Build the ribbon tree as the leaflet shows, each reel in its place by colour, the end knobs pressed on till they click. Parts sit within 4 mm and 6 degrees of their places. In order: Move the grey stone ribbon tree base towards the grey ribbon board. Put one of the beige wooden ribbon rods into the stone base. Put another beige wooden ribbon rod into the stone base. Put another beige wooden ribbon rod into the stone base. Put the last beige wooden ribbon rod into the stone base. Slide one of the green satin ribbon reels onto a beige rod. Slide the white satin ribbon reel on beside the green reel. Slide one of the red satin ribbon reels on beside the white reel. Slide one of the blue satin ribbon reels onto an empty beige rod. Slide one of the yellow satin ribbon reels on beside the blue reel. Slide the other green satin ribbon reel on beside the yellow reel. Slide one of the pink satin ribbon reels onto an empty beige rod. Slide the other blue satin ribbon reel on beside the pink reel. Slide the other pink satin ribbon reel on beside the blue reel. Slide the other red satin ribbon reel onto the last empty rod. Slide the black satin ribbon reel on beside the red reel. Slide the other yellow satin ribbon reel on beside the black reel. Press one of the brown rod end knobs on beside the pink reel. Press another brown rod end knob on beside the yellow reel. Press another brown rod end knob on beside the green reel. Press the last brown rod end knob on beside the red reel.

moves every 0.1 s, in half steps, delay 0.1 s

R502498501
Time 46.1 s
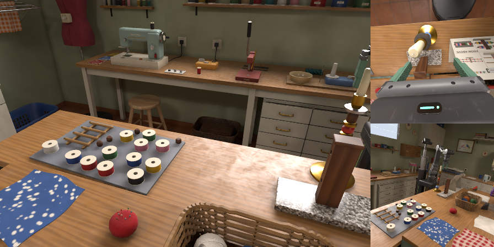C528 R627556408500600500594500467110e709488450

R511498496
R521498487
R539496476
R557496466
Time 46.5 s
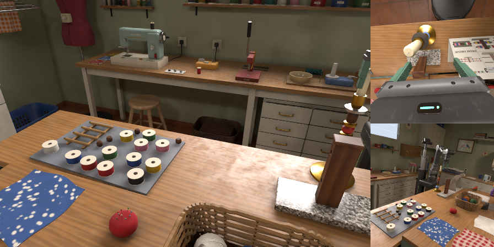C528 R630556406500600500594500467110e710488450

R575496459
R587498451
R594498446
R595500444
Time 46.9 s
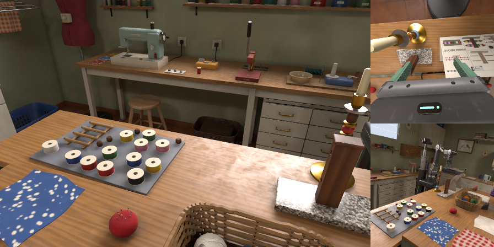C528 R646556396500600500594500467110e718486452

R596500446
R596502446
R596500446
R595502444
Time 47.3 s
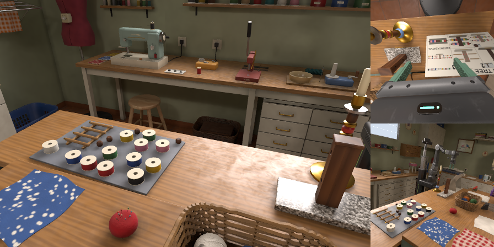C528 R664556386500600500594501467110e724485455

R595500444
R597502445
R596502446
R594500446
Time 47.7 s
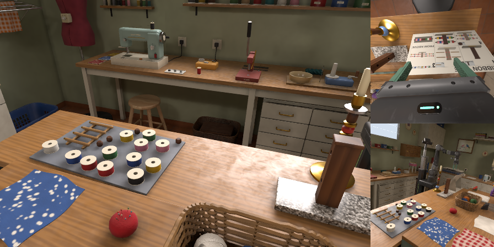C528 R687557372499600500594501467110e727485455

R592500445
R589500448
R579500456
R562500464
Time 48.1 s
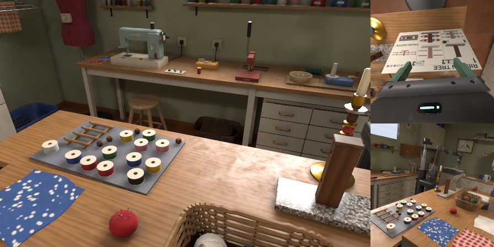C528 R704557362499600501594501467110e729486450

R543500473
R527498484
R515498491
R508500497
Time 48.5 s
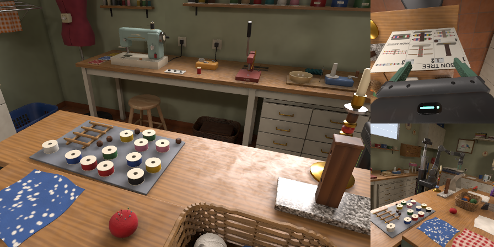C528 R715557356500600500594500467110e730486446

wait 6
R499498502
hold
hold
hold
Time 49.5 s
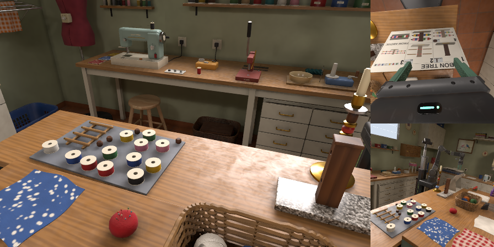C528 R715557355500600500594500467110e730486446

B500499500
B500495500
B499489500
B499483500
B499478500
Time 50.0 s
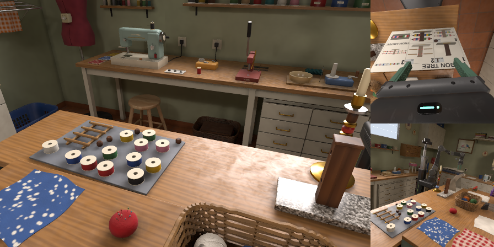C528 R714557356500600500594500467110e728486447

B499473501
B498467501
B498462501
B498458501
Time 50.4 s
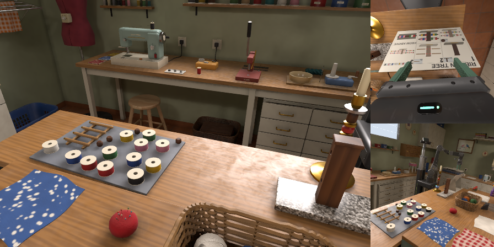C528 R703557360500600500595500467110e718486451

B497454501
B497449500
B497445500
B497442501
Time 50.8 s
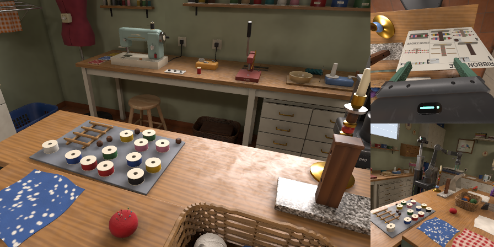C528 R685557368500600500595500467110e700486458

B497439502
B496435501
B496432501
R498498504 B496430501
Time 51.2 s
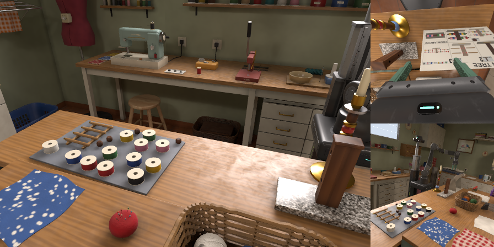C528 R661557377500600500595500468110e675486468

B496428501
B496427501
B496426501
B496425501
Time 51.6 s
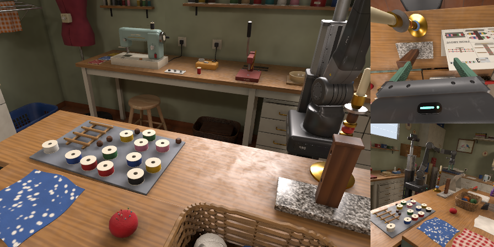C528 R633557389500600500595500468110e647486480

B496425502
B496425502
B496425501
B496426501
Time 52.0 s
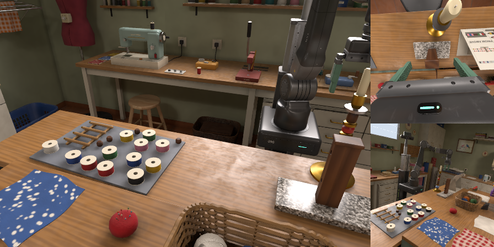C528 R607557400500600500595500469110e617486492

B496428501
B496430501
B496432501
B497434501
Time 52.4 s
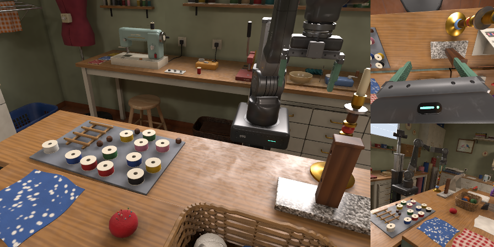C528 R574557412500600500595500469110e588486503

B497436501
B497440501
B497444501
B497448501
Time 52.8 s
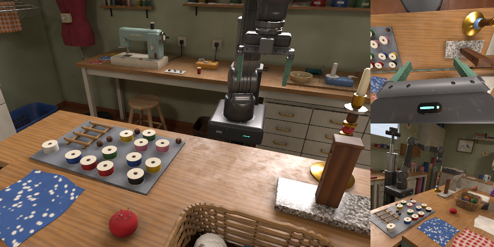C528 R549557422500600500595500469110e562486513

B497451501
B497456501
B498461501
B498466500
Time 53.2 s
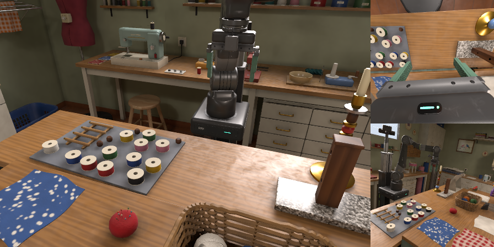C528 R529557430500600500595500469110e543486521

R502500501 B499470500
B499476500
B499481501
B499487501
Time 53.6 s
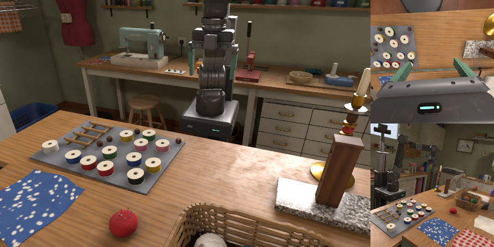C528 R518557434500600500595500469110e530486525

B499492500
hold
hold
hold
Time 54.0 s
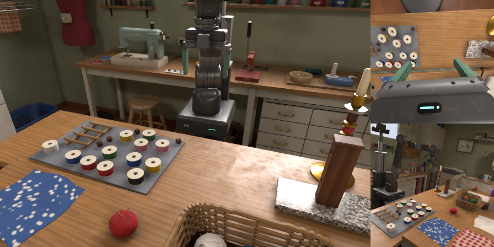C528 R514557436500600500595500470110e527486527

hold
hold
R513502495500500500466
R528506486500498500500
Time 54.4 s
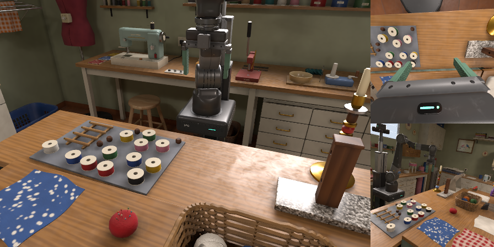C528 R514557436500600500595500469110e527486527

R545510476500492500500
R560512468500484500500
R578516458500468500500
R587520451498456499500
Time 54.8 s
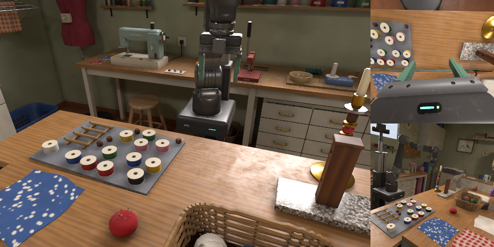C528 R525559430500600500598500478077e529487522

R591520448498448499500
R593520449500446500500
R593520447501446498500
R592520447499446497500
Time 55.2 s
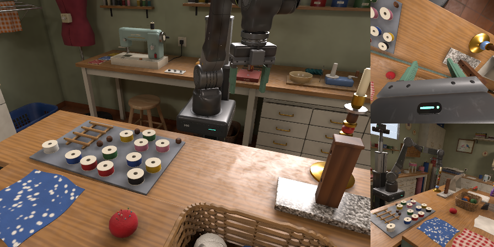C528 R545564418499600500599501517076e536491511

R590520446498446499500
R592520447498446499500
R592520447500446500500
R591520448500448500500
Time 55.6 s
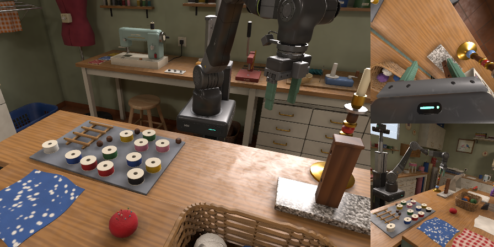C528 R565568406500600500584500554076e545498498

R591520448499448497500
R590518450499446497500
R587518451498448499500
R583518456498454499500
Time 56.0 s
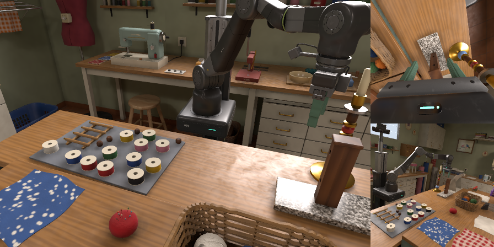C528 R585573394500600500556500583076e557510485

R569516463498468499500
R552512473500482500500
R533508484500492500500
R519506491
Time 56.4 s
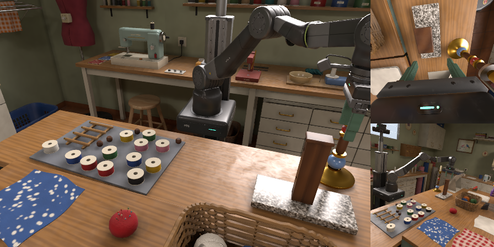C528 R599576387499600500537500593076e567523474

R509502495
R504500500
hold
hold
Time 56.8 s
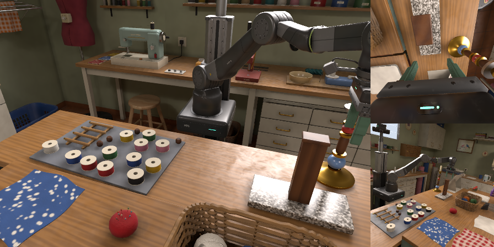C528 R601577385499600500537500593076e570527472

hold
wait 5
R487492505500498500500
R476486509
R460482511
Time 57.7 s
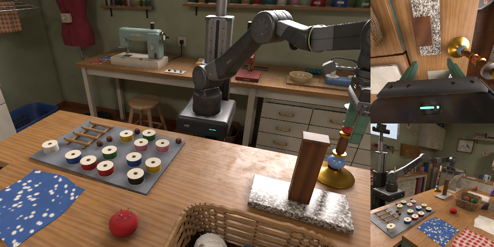C528 R600576386499600500536500593076e569527472

R450486513
R444492512
R447498511
R452506509
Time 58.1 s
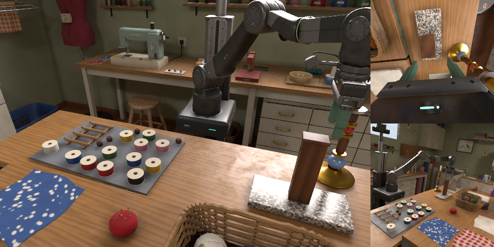C528 R589574388500600500536500593076e563519476

R464510508
R475508506
R485504504
R491502505
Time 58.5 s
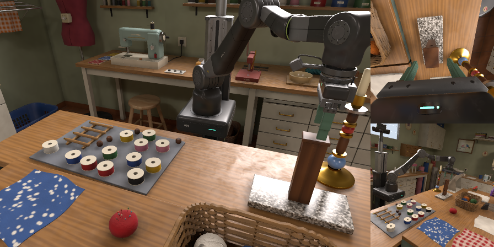C528 R583576389500600500536500593076e559515478

hold
R498498504498500499500
R499498502
hold
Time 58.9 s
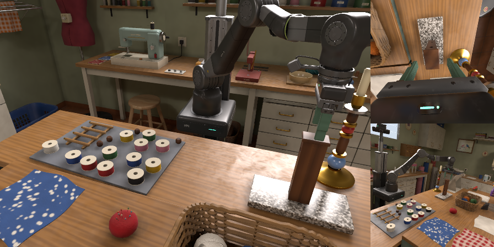C528 R582577389500600500536500593076e558515479

hold
R499508502
R500522500
R500538500
R500548500
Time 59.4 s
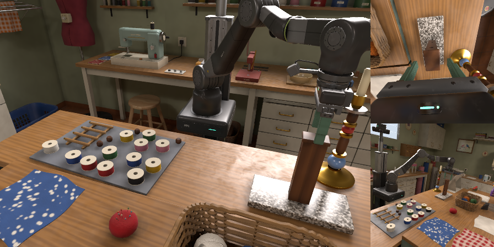C528 R582580389500600500536500593076e558515478

R499548502
R498542504
R498530504
R499518502
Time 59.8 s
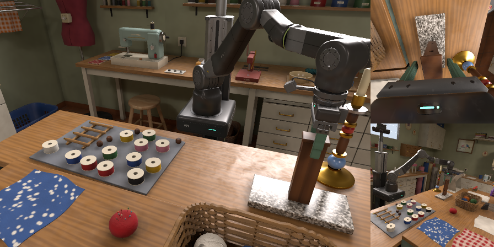C528 R582590388500600500536500593076e559516477

hold
hold
R498498504500500500460
R499498502500500500460
R499498502500500500460
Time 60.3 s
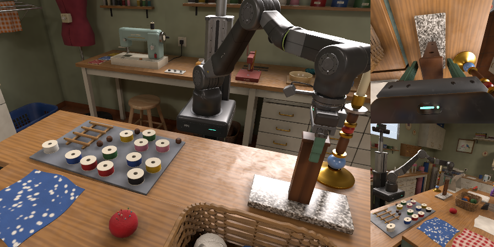C528 R582592388500600500536500593076e559517477

hold
hold
R498498504500500500460
R497498501500500500490
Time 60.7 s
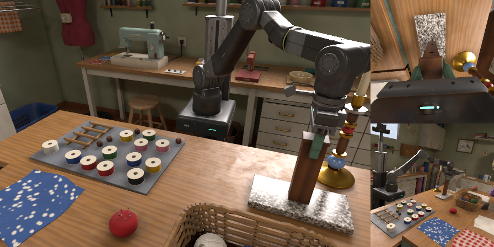C528 R582592389500600500536500593044e559517477

R499498502500500500490
R499498502500500500490
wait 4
R497488501
R497478503
R496468505
R490458507
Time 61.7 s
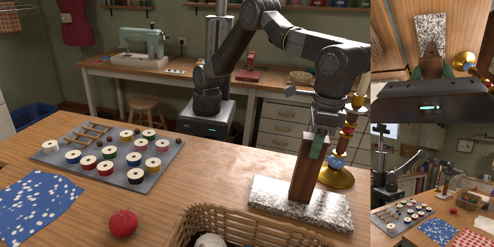C528 R582592388500600500536500593044e559517477

R481456513498500499500
R472454518
R461462524
R451472531
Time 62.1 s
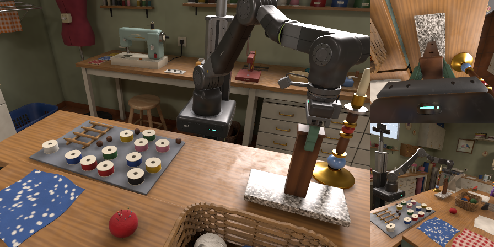C528 R579588390500600500536500593044e556513480

R441484535
R435482539
R429480543
R425482545502498501500
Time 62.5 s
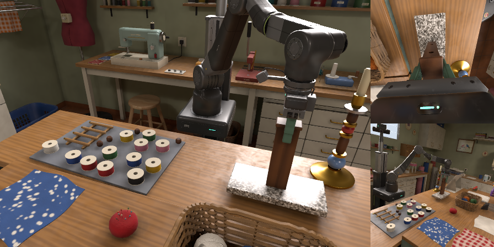C528 R565586398500600500536500593044e550506486

R425484545
R425484545
R425484545
R425484545
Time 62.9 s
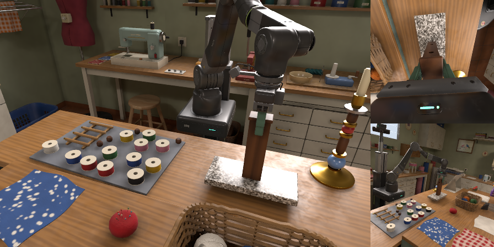C528 R549586407500600500535500594044e542499495

R427484546
R430484545
R436484541500500500500
R442486538
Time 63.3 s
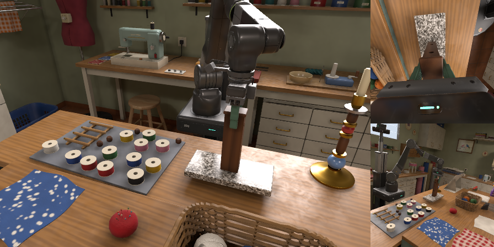C528 R534586416500600500535500594044e535494502

R451488531
R460490526
R471494520
R483498514
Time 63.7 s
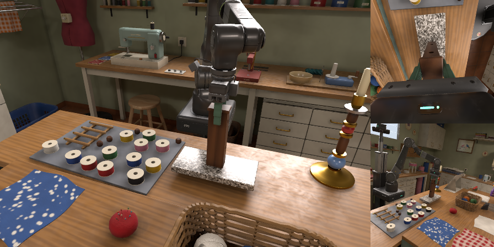C528 R524587422500600500535500594044e531492507

R491504509
R496504505
R498504504
R498500504
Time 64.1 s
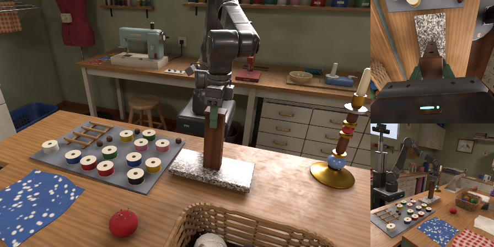C528 R522591423500600500535500594044e530492507

R500494504
R499500502500500500532
hold
hold
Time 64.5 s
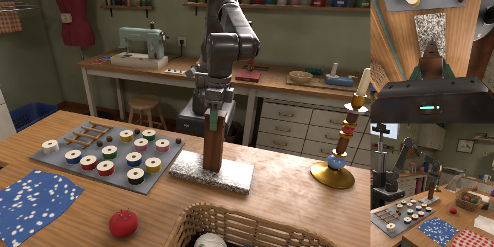C528 R522592423500600500535500594044e530492506

hold
hold
hold
hold
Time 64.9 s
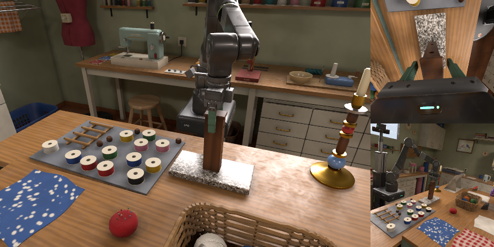C528 R522592423500600500535500594076e530492506

hold
hold
hold
R501500503
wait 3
R501482503
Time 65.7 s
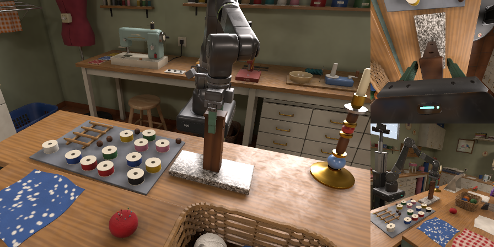C528 R522593423500600500535500594076e530493506

R501466503
R499448502
R497440503
R493444506
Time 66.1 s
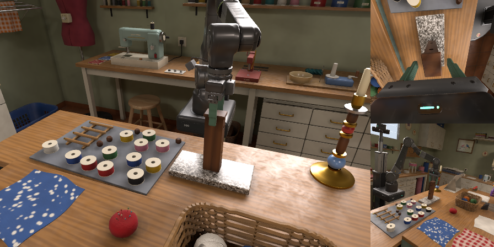C528 R523585423500600500535500594076e530492508

R483458510
R461470518
R440478526
R419486534
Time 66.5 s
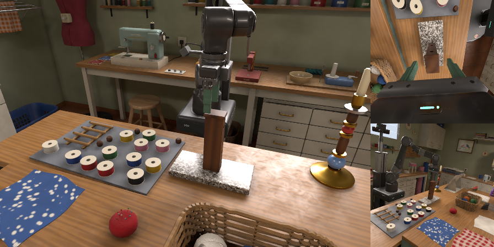C528 R517576426500600500535500594076e529490513

R404496538500500500460
R396508537500500500460
R395520534500500500460
R398530533
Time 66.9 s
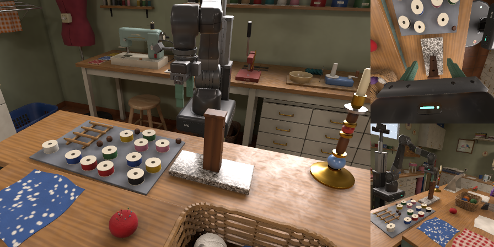C528 R499576432501600500535500594076e523489517

R401534530499500497465
R404538529497500492500
R405542528494500489500
R407544527494500484500
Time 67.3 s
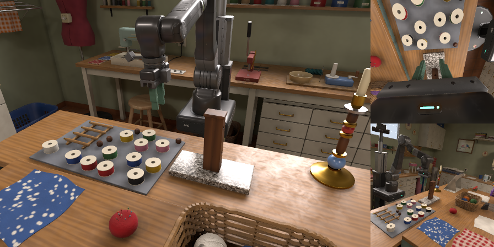C528 R475585440505600498535500594036e516490515

R408546525493502482500
R409548523492502483500
R411548524492502483500
R412546526493500482500
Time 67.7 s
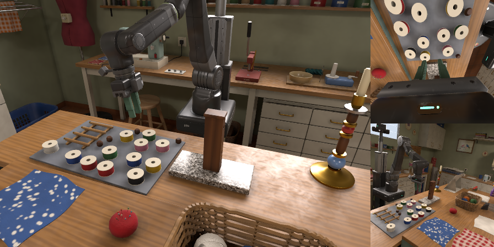C528 R455595445519598492536500593028e503494509

R411546528493500482500
R412546526493502482500
R412546526493502482500
R409544527492502483500
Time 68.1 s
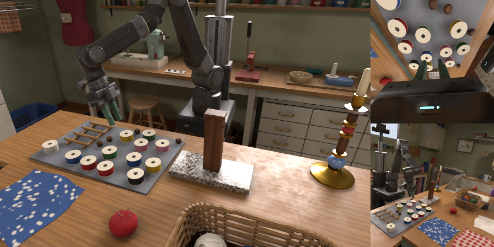C528 R438604450531594488536500593028e486502504

R411542528492502483500
R411540528493500482500
R411540528493500482500
R413538529494502484500
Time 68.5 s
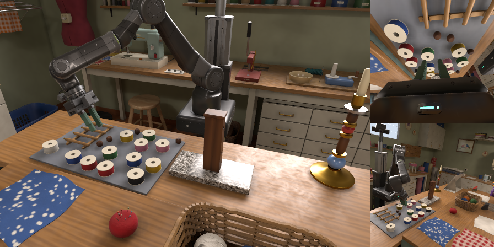C528 R415615456545587482537500593028e466515501

R417534529493502486500
R430526526495502491500
R445520521498500495500
R466512513
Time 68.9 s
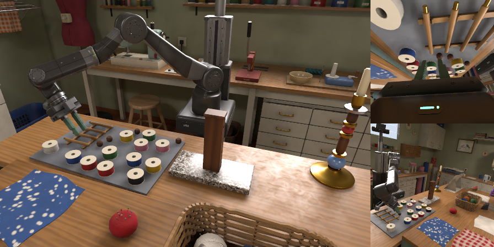C528 R400621461553582478538500593028e449532502

R481510509
R491502505
R497500503
hold
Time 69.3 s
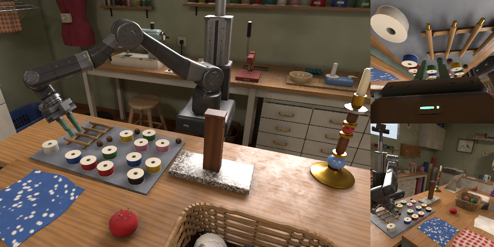C528 R394623463553582478537500593028e444537503

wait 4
R504498500
hold
hold
hold
